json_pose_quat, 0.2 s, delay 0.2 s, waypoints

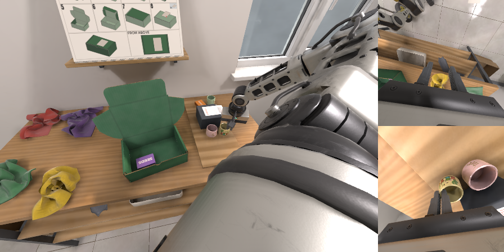R 245 -550 54, 8 -15 -98, 87 50 0, 5. L 368 273 170, 10 -19 -98, 63 77 -9, 40. Base. Head -49 45. Camera 93 -61 532, 46 -53 -71, -75 -66 0
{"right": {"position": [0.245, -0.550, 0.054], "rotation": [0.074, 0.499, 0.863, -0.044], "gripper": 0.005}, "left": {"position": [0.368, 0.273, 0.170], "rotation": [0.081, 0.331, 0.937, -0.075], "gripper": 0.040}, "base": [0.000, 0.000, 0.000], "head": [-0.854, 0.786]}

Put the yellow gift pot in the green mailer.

{"right": {"position": [0.245, -0.550, 0.072], "rotation": [0.074, 0.494, 0.865, -0.044], "gripper": 0.000}, "left": {"position": [0.367, 0.274, 0.170], "rotation": [0.078, 0.336, 0.936, -0.074]}, "head": [-0.851, 0.786]}
